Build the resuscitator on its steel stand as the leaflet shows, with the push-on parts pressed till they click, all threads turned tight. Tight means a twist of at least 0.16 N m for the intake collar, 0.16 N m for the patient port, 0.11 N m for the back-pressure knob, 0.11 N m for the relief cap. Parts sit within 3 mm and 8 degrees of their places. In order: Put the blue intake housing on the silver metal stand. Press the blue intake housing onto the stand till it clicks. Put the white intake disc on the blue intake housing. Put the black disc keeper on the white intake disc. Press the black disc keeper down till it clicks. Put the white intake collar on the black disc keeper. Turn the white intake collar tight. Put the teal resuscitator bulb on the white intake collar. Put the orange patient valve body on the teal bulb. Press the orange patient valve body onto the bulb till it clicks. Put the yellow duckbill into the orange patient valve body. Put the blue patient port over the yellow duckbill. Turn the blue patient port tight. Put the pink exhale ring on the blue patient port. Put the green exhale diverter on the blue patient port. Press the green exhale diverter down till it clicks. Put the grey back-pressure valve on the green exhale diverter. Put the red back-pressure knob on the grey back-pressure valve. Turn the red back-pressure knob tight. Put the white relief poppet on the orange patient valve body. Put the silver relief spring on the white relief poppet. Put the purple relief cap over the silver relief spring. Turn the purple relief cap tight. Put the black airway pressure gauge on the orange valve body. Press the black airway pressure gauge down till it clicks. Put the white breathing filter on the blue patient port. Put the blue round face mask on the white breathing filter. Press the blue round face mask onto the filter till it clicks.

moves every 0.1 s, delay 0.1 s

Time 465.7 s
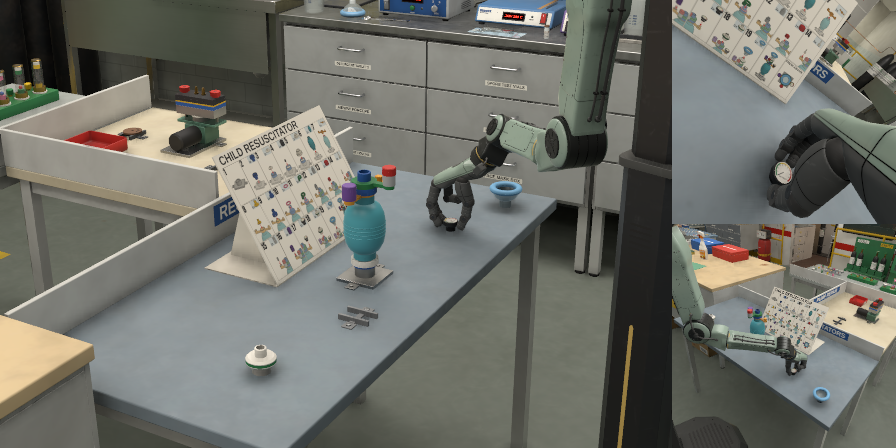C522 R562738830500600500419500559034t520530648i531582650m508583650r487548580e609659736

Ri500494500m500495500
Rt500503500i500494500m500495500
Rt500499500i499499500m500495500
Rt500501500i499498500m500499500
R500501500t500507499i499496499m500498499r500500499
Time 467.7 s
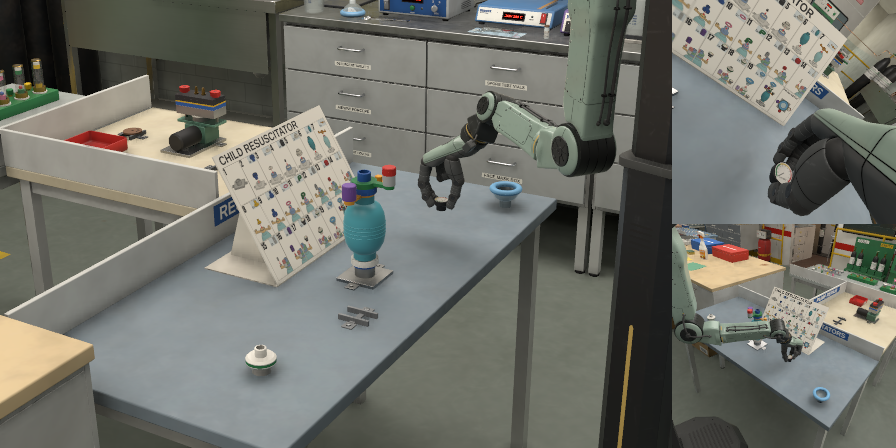C522 R554720821500600501420500560025t519532649i531576650m508577650r487551568e611660728

R475464472
R475464472499501500500m499493497
R474465472
R473466472500501501500
R473466471
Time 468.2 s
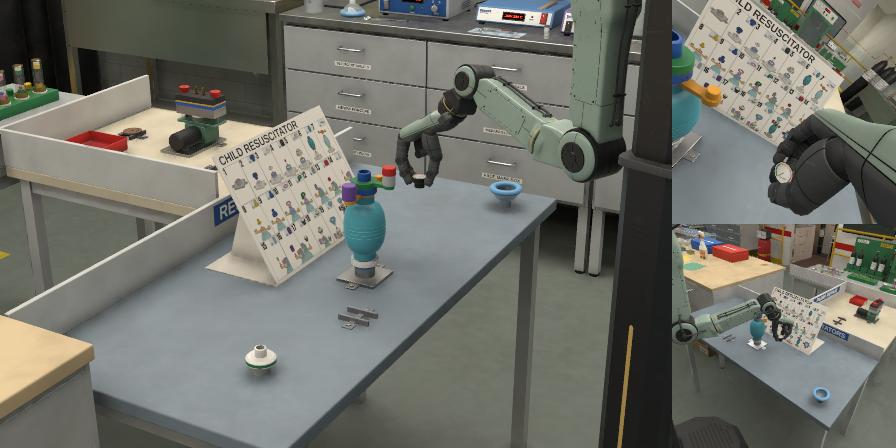C522 R540700806500600501421500561025t519532649i532576651m508577650r487552567e614660722

R473467470499501500500
R473468470
R472470470
R472474471
R475486473499501501500
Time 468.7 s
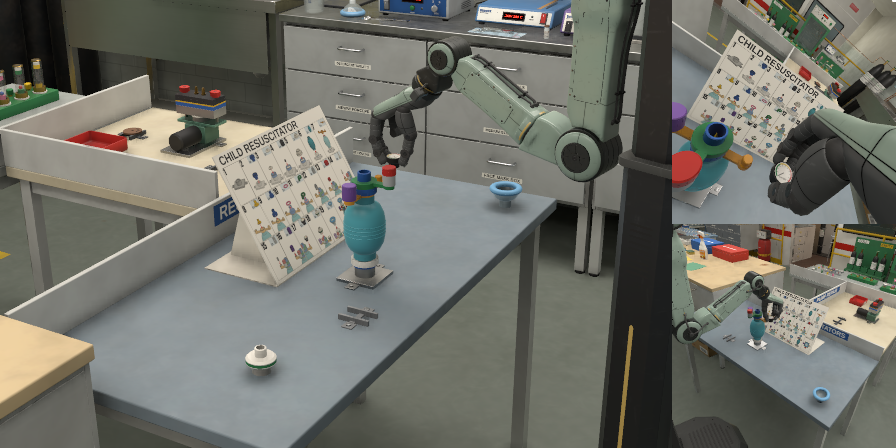C522 R524683789500600501422500562025t519532649i532576650m508577650r487552567e613660724

R480498478
R488508488
R496514496
R500511500
hold
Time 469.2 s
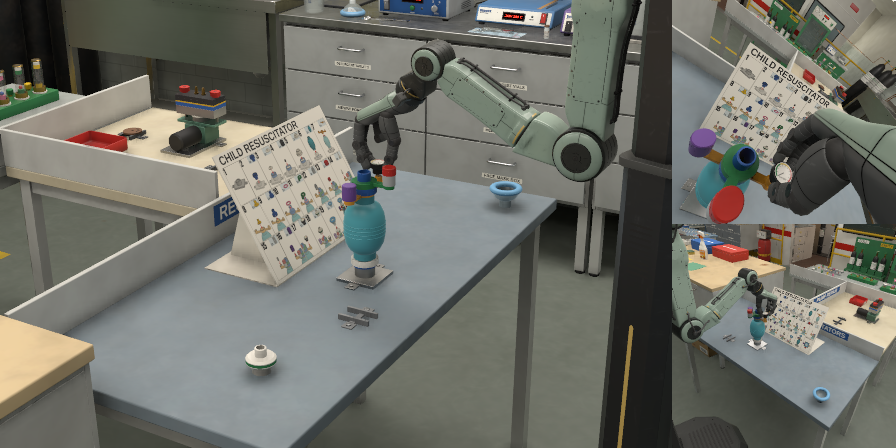C522 R517685781500600500422500563025t519532649i532576650m508577650r487552567e611660724

R501501500
hold
hold
R501500500
R501501500
R501503500
